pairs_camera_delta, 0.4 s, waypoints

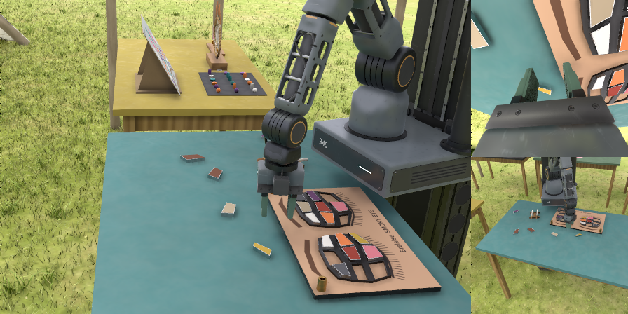R 91 113 1222, -5 92 39, 100 5 1, 45. Base. Camera 1441, 5 -92 -40

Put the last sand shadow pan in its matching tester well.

position x=-85 y=-25 z=+57 rotation rx=+0.2 ry=+0.3 rz=+0.4 | base forward=+0 left=+0 turn_left=+0.0
